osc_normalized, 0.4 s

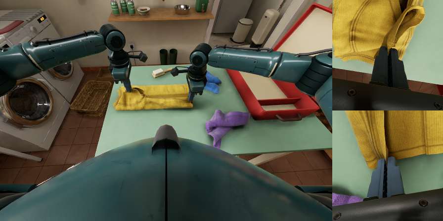R 493 -115 56, 0 1 -100, 100 6 0, 2. L 503 166 107, -1 1 -100, -100 -5 1, 3. Base. Head 0 54. Camera 102 0 496, 58 0 -81, 0 -100 0

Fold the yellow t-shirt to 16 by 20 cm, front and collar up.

[0.076, -0.001, -0.033, 0.000, 0.000, 0.000, 0.97, 0.220, 0.013, -0.096, 0.013, -0.007, 0.000, 0.95, 0.000, 0.000, 0.000, 0.000, 0.000]
